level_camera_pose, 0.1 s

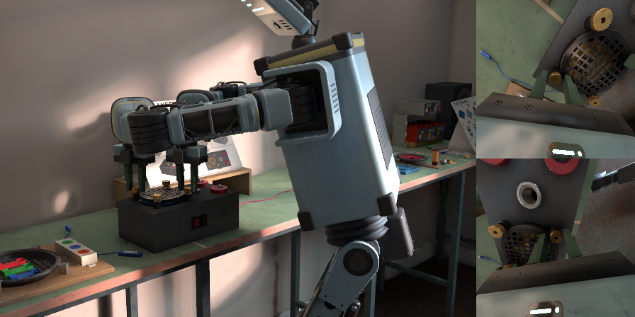R -145 424 1545, 1 100 -1, 89 -1 -46, 32. L -293 425 1550, 0 100 0, 90 0 -44, 32. Base. Camera 576, 0 22 98, 100 0 0
R464606636501600499589499454032 L427606637500600500590500456032 B500500500

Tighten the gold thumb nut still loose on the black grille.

R464606636502600499600498492032 L427606637500600500600500495037
